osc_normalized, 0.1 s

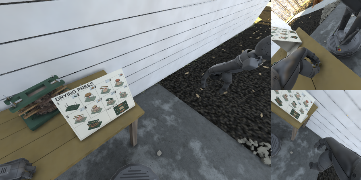R 397 -369 337, -17 -12 -98, 80 56 -21, 54, tips 15 12 124, 24 81 126, 6 81 126, -10 40 66, -21 39 60. L 137 514 24, 0 0 -100, -37 93 0, 9, tips 14 -33 124, 25 -55 126, 6 -57 125, -10 -40 63, -21 -40 57. Base. Camera 68 -3 685, 68 -3 -73, -4 -100 0

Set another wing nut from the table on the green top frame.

[0.000, 0.000, 0.000, 0.000, 0.000, 0.000, -0.12, 0.000, 0.000, 0.000, 0.000, 0.000, 0.000, 0.000, 0.000, 0.000, 0.000, 0.000, 0.000, 0.000, 0.000, 0.000, 0.047, 0.017, 0.081, 0.001, -0.002, 0.098, 1.00, 0.001, 0.032, 0.015, -0.001, -0.006, 0.000, 0.006, -0.007, 0.004, 0.000, 0.000, 0.000, -0.006, -0.003, 0.003, 0.000, 0.000, 0.000]
